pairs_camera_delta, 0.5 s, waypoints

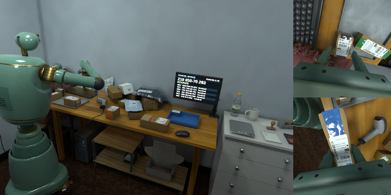R -521 -77 1632, -6 93 37, 36 -33 87, 52. L -921 -119 1986, -7 93 36, -31 33 -89, 60. Base. Camera 786, 6 -93 -37

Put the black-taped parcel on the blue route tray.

R: position x=+0 y=-1 z=+0 grip=-15 | L: position x=-2 y=+42 z=+11 rotation rx=+0.0 ry=-0.5 rz=-0.2 | base forward=+0 left=+0 turn_left=+0.0
